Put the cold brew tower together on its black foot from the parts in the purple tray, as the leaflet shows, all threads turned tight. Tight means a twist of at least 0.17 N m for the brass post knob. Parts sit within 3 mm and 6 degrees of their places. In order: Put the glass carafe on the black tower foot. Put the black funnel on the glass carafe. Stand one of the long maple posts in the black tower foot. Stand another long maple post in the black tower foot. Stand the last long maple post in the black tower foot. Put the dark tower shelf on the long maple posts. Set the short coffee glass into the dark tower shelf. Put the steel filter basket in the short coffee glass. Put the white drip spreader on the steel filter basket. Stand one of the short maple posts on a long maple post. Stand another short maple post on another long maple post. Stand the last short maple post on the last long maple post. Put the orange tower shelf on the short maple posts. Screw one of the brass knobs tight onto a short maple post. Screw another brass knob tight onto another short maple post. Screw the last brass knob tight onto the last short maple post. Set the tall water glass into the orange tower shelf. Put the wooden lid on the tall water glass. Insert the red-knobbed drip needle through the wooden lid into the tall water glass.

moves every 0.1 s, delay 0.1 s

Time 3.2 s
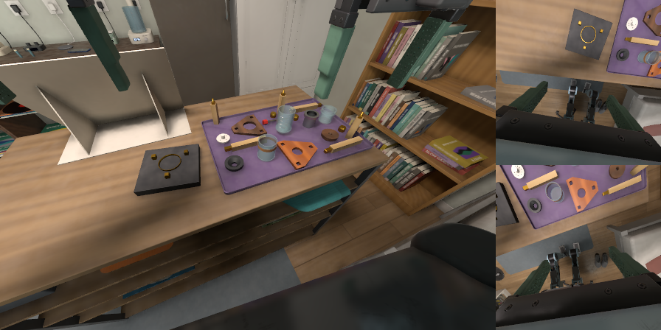C549 R539528306500600500597500525110e608504290 L448524297500600501597500525110e394496248

hold
R500497500e498505505 L500497500e499504505
R500491499e494509513 L500491499e499509512
R500484499e494500510 L500483499e500508515
R500478500e496486502 L500477500501500500500e503499512
R500472499501500500500e497478498 L501473500e505487505
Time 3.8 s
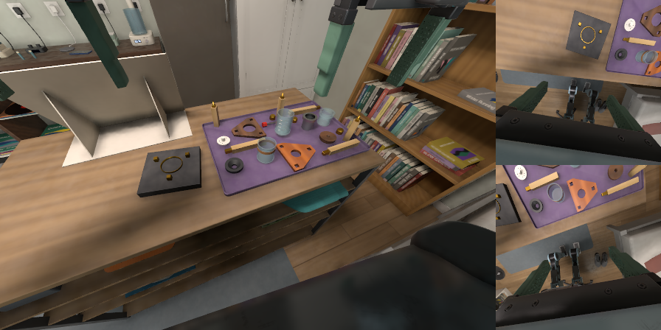C549 R539527307499600501597500525110e606509294 L447523298500600501597499525110e394504254

R500475499e498478497 L500475499e504481500
R500480500e499480497 L500479500e503480498
R500483501e500482498 L500483501e502482498
R500481501e500481498 L500482500e502481498
R500480500e499480497 L500481500e502480498
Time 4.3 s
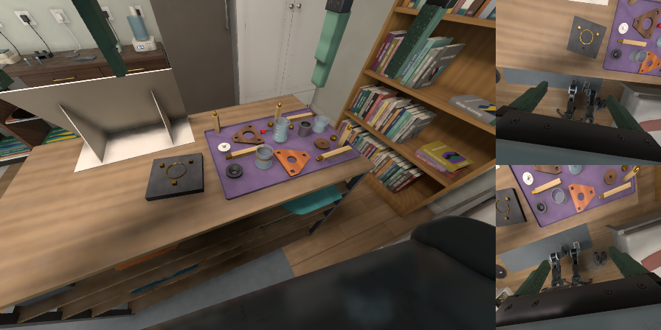C549 R538526310499600501597500525110e605509296 L447522300500600502597499525110e395504256

R500481500e499481498 L500481500e502481498
R500486500e501482498 L500485501e501482498
R499493501499500500500e502487498 L500493502499500500500e500487499
hold
R500501501
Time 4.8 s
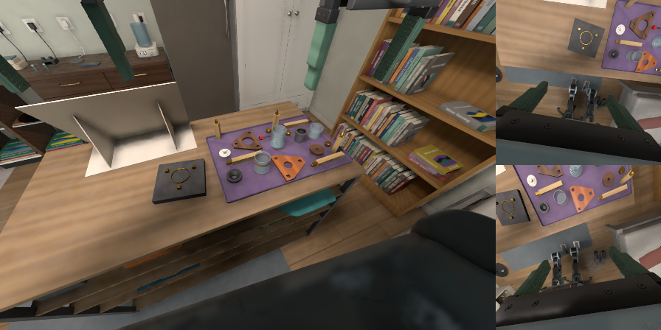C549 R537529312500600500597500525110e604510298 L446525304500600501597500525110e395506258

hold
hold
hold
L500500500 B503501505
B514502518
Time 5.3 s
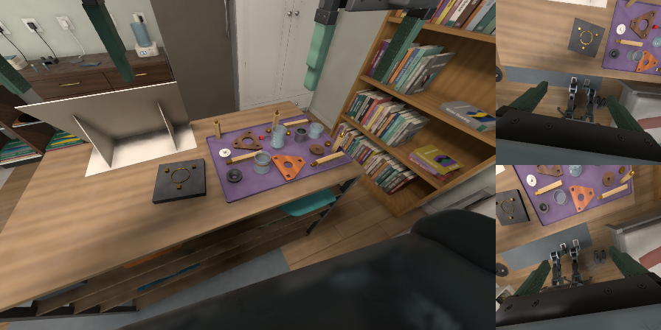C549 R537528312499600501597501525110e604510298 L446524303500600501597500525110e394506258

B527504535
B539507551
B545509559
B546510560
B541509555
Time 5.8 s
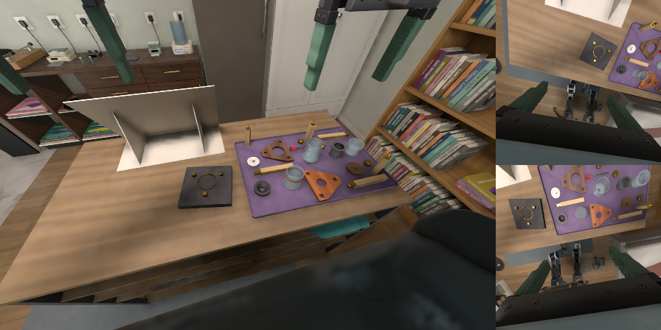C550 R537529312500600500597500525110e607510293 L446525303500600501597500525110e397506257

B531506542
B518503524
hold
hold
hold
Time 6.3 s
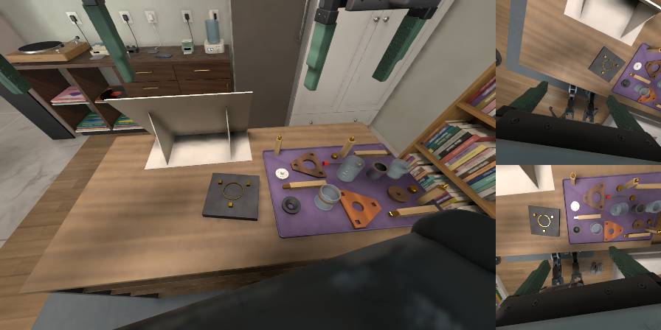C549 R538528312500600500597500525110e604510298 L446525303500600501597499525110e395506258

R500500500
hold
hold
hold
hold
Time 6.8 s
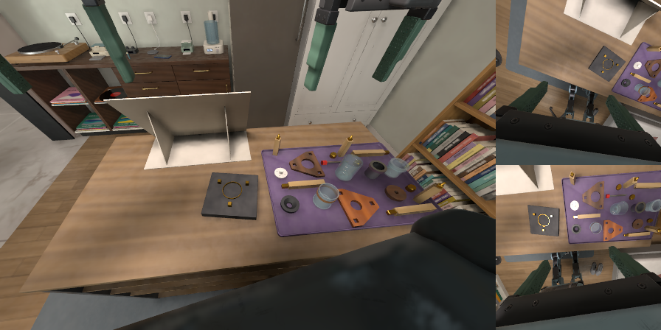C549 R538529312499600500597500525110e604510298 L446525303500600501597500525110e395506258

hold
hold
R504514500500500500497 L492502494e491498491
R509528500500500500492 L482504485e481495479
R513538501e521517494 L474506476e474493468
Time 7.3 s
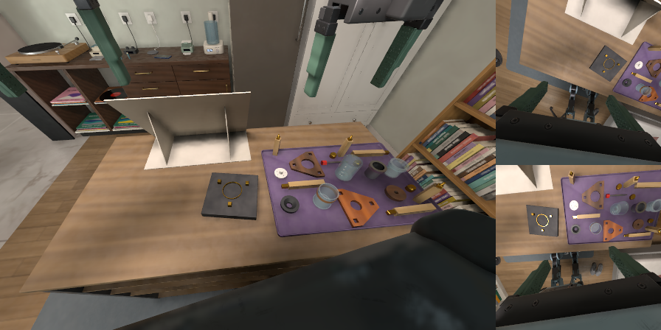C549 R539535313499600501597500525102e607513297 L442526301500600501597500525110e391505254

R515544501500500500494e524516490 L469508469e469500464
R516547501e523519490 L467508464e468508464
R515548501500500500495e521523492 L468508461e470513465
R515548501e519524492 L471508459e472514463
R516548501499500500495e519523490 L473508458
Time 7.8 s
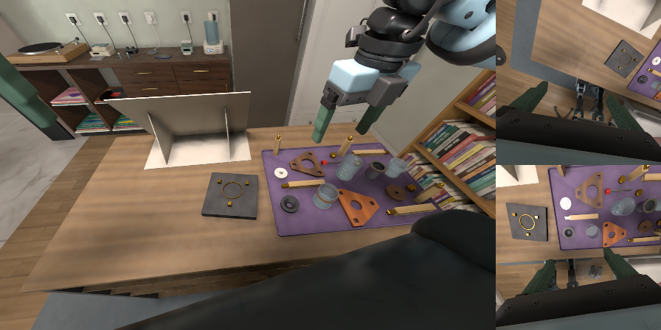C549 R548560313500600501597500525091e619525292 L425530281500600501597499525110e374509233

R516547501 L475507458
R516548501500501500495 L478506459
R516548501 L483505466
R516547501500500500495 L488503475e492507475
R516548502 L494501487
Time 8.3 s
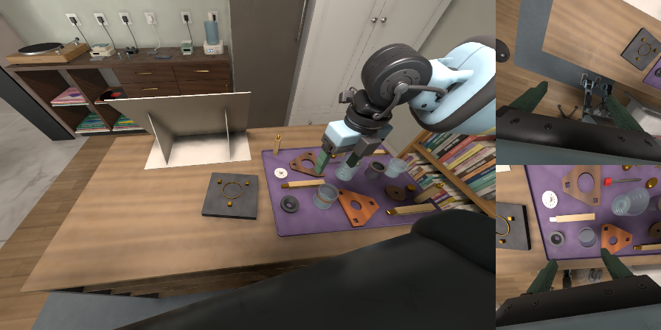C549 R556586314500600500597500524076e628537286 L415534262500600501597499525110e365516216

R515546501500500500497
R513539501e509510490 L500500500
R510531501e506505493
R505516501e502504497
R502505500e502502498
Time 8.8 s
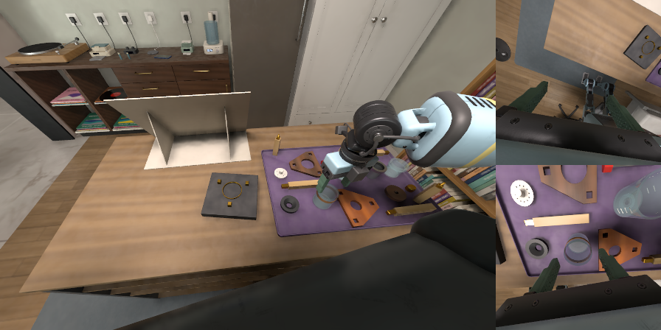C549 R562605315500600499597501524073e631542282 L414534261500600501597499525110e365516214

hold
hold
hold
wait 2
R499506499
R498512499501500500500
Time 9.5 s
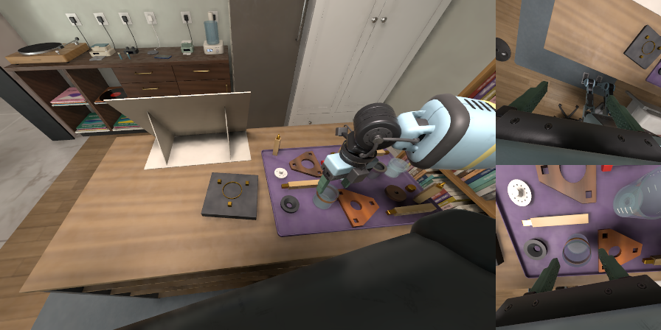C549 R562607315500600500597500524073e631543282 L414534261500600501597499525110e365516215

R498516499
R499517500
R500516500
R500513500
hold
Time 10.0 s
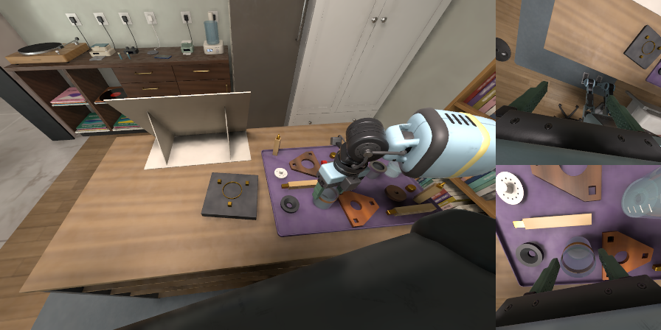C549 R561614314500600500597500524073e631545283 L414534261500600501597499525110e365516214

R500502500
hold
R500500500500500500460
R500500500500500500460
R500500500500500500460
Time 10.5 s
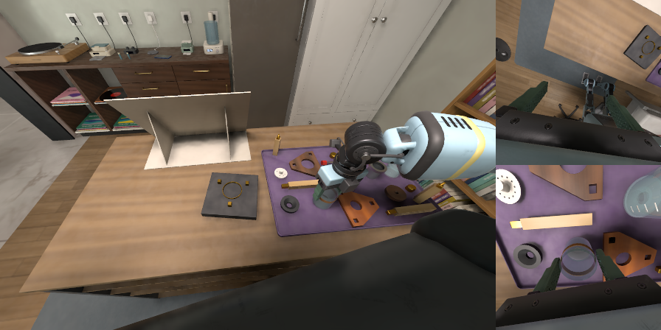C549 R561615315499600501597500524058e631545283 L414534261500600501597499525110e365516214

R500500500500500500490
R500500500500500500490
R500500500500500500490
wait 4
R499490500
R496481500
R481479502
R465483504500501500500
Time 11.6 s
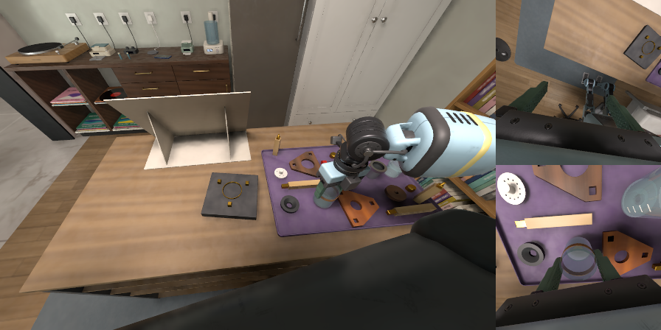C549 R560610315499600501597500524058e629544285 L414534261500600501597499525110e364516215

R455488506e464493536
R450492506500501500500e459492537
R448494505500501500500e455494535
R449494505500501500500 L500500500
R449494505
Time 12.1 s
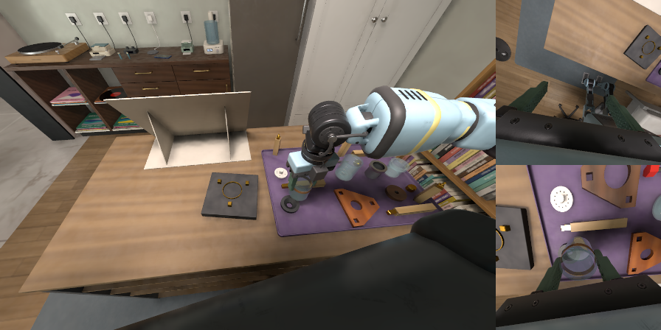C549 R534605317500600500598500522058e607541304 L414534261500600501597500525110e365516214

R449495505500502500500
R449494506
R449494505501501501500e452495515
R449494505501501501500e451495512
R450495506e450498509
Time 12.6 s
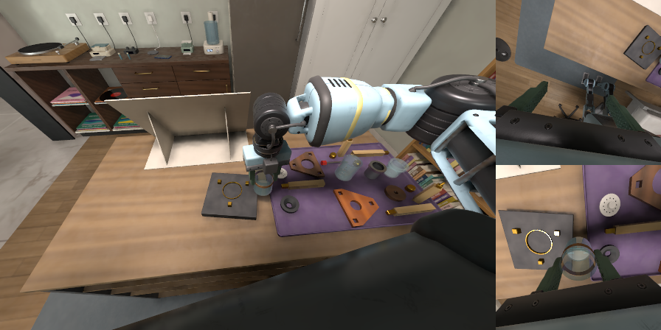C549 R506602320500600500598500519058e580540314 L414534261500600501597500525110e364517215

R454499505500501500500e456500505
R461503504
R478511502
R493516501
R500511500
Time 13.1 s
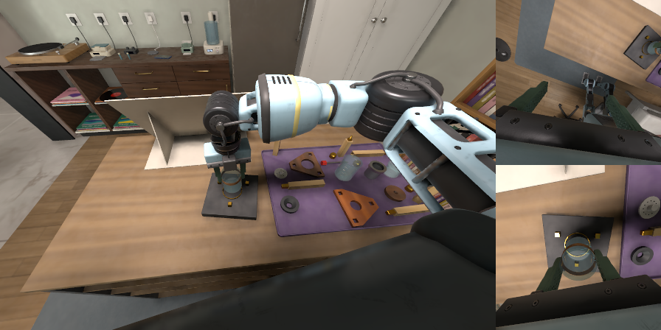C549 R487604322500600500598500518058e563542316 L414534261500600501597499525110e365516215

hold
hold
hold
hold
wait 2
R500503500
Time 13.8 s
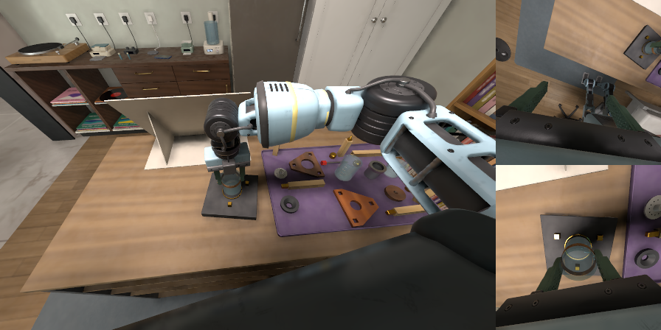C549 R487606322500600500598500518058e563543316 L414534261500600501597499525110e364516215

R499506499
R499508499
R500507500
R501506500
R500505500
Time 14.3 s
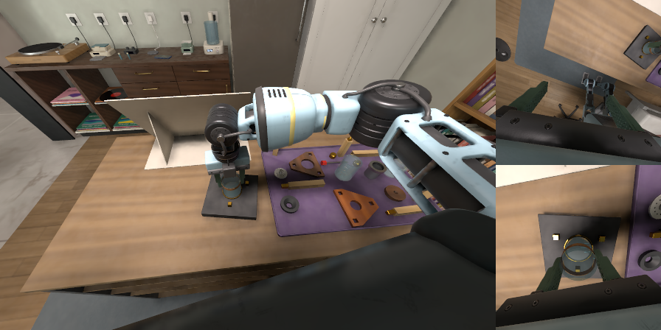C549 R487610322500600500598500518058e563545316 L414534261500600501597499525110e364516215

R500503500
hold
hold
R500502500500500500511
hold
hold
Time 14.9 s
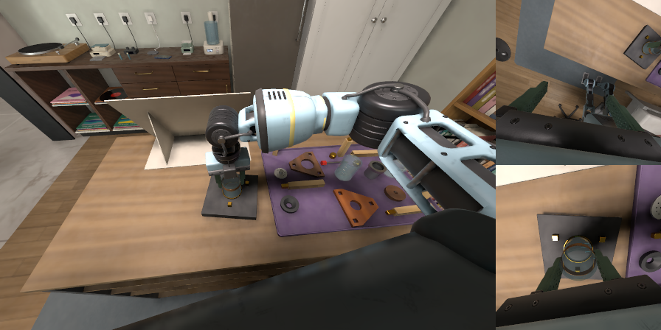C549 R487611322500600500598500518069e563545316 L414534261500600501597499525110e364516215

hold
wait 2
R500489500
R502478500500501500500
R510472498500503500500
R520472495500506500500
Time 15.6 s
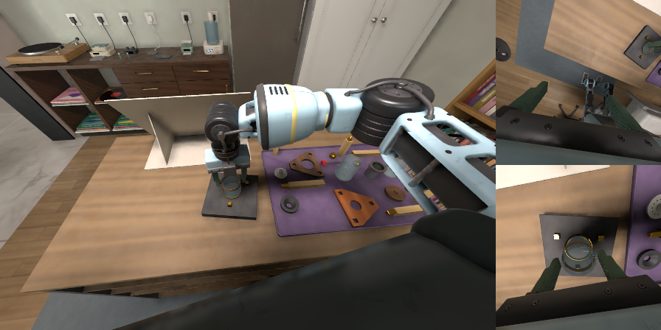C549 R488605322500600500599500517069e566541316 L414534261500600501597499525110e365516215

R534479492500511500500
R545489488500514500500
R548502488500514500500e547497492
R546511489499514500503
R543518489499515500500
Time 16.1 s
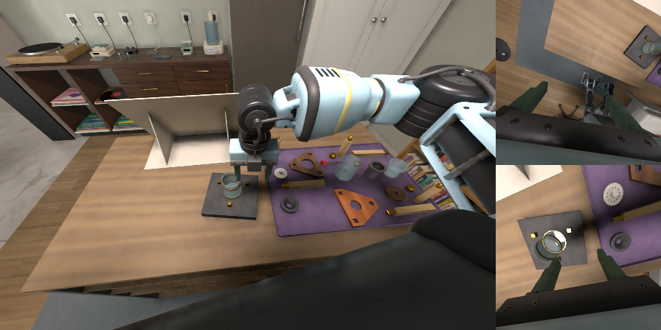C549 R509598317499600501600501495069e588538312 L414534261500600501597499525110e364516215

R539521490500517500500
R538525491500517499500
R536527492499516499500
R530524493499513500500
R522518495500509500500
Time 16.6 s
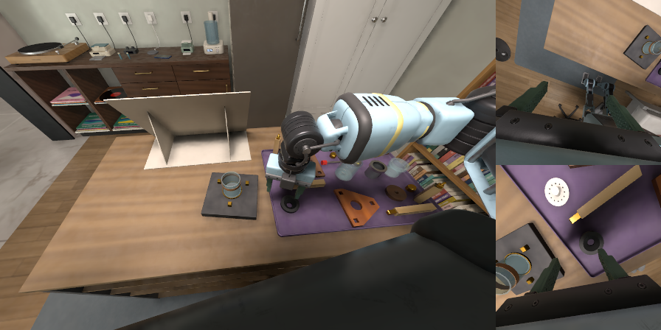C549 R529611312500600500594500465072e607545304 L414533261500600501597499525110e365516215

R511509497
R503503499500501500500
hold
R500500500
hold
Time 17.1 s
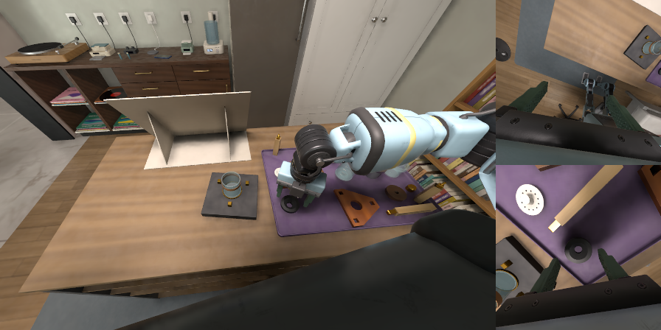C549 R534614311499600501592501460072e610546302 L414533261500600501597499525110e365516215

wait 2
R500509500
R500518501e498505501
R500521500
R500518500
R500511500
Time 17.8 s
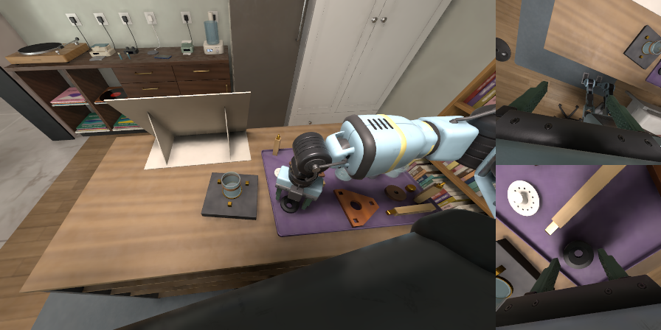C549 R534622311499600500592501460072e609550303 L414534261500600501597499525110e365516215

R500503500
hold
R500500500500500500460
R501500500500500500460
R500500500500500500460
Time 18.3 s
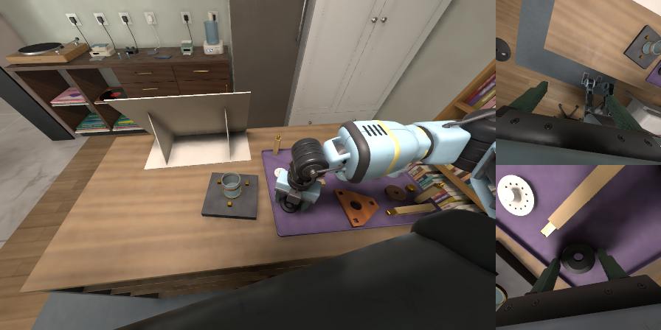C549 R534623311499600500592501460058e609550303 L414534261500600501597499525110e365516215

R500500500500500500460
R500500500500500500490
R500500500500500500490
R500500500500500500490
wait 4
R500490500
R499480500
R496471501
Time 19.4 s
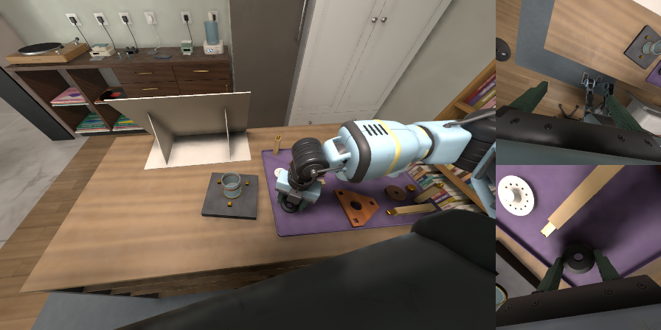C549 R534620311499600501592501460057e609548302 L414534261500600501597499525110e365516214

R491466503
R479468505e482483511
R467474508500499499500e469484517
R458479511500498500500e460489519
R455483511500498500500e458492517
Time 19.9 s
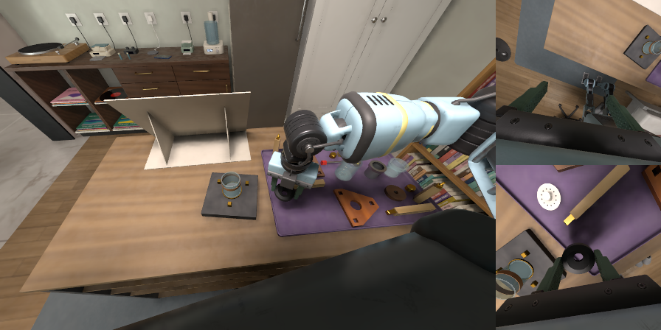C549 R523605314500600501592501461057e597541309 L414534261500600501597500525110e364517215

R455485511500498500500e456493515
R455485511500498500500e456492512
R455486511500498500500e457494509
R455484511501498501500e456494506
R461492509501498501500e463495503
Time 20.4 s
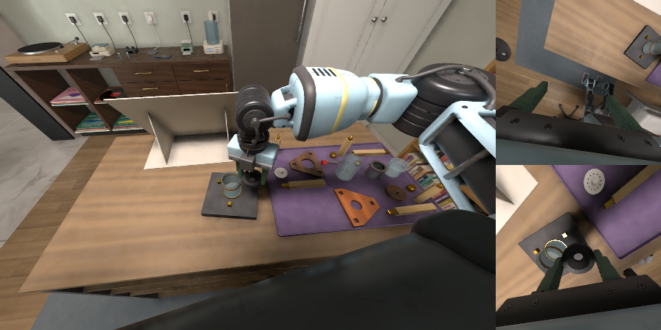C549 R498596319500600500593500464057e573537315 L414533261500600501597500525110e365516215

R469500508e471499501
R482508505
R494513501500499500500
R500510500
hold
